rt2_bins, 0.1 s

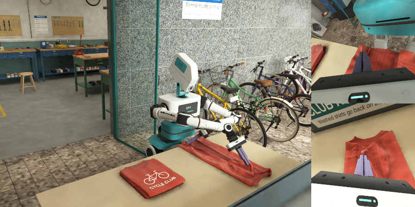R 709 20 850, 66 12 -75, -19 -93 -32, 2. L 243 -69 836, -49 -60 -63, -50 79 -37, 3. Base. Camera 1612 -1411 1741, -77 57 -30, 59 81 2

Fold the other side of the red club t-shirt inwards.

0 127 125 127 128 128 128 255 127 126 127 128 128 128 254 128 128 128
